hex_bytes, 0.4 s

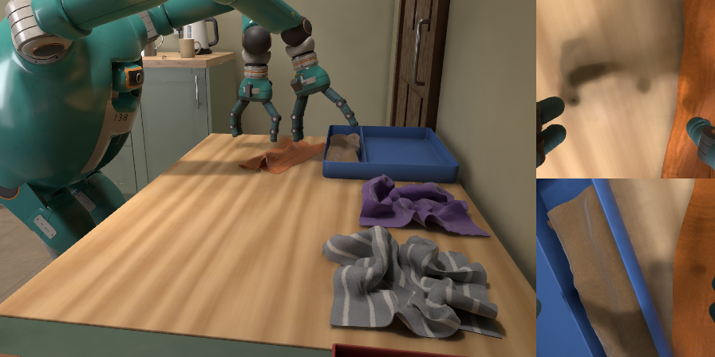R 132 238 1068, 29 94 -15, -83 33 45, 126, tips 0 -74 146, 12 73 147, -12 73 147. L -37 274 1170, -4 100 2, 88 4 -47, 92, tips 0 55 145, 12 -54 147, -12 -54 147. Base. Camera 318, 0 32 95, 100 1 0

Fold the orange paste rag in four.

78A8AE8478008008000008008008008008008008008008008008338428008008002E280084180A8007CF8018007CF801800800800
